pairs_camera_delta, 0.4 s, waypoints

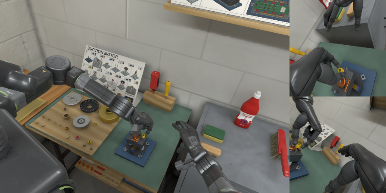R 145 185 911, -28 18 94, -11 -98 15, 96, tips 15 -12 123, 21 106 124, 4 106 125, -13 107 122, -28 104 102. L -5 175 938, -7 77 64, -91 22 -36, 4, tips 16 -32 124, 16 -58 126, 6 -44 66, -10 -42 59, -22 -41 53. Base. Camera 868, 7 -76 -64

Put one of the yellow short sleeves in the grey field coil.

R: position x=+0 y=+0 z=+0 rotation rx=+0.0 ry=+0.1 rz=+0.1 thumb thumb_x=+0 thumb_y=+0 thumb_z=+0 ring ring_x=+0 ring_y=+0 ring_z=+0 | L: position x=-2 y=+0 z=+1 rotation rx=-0.1 ry=+0.2 rz=+0.2 grip=-4 thumb thumb_x=+1 thumb_y=-4 thumb_z=-1 index index_x=+1 index_y=+6 index_z=-2 middle middle_x=+0 middle_y=+0 middle_z=+0 ring ring_x=+0 ring_y=+0 ring_z=+0 little little_x=+0 little_y=+0 little_z=+0 | base forward=-1 left=+0 turn_left=+0.0
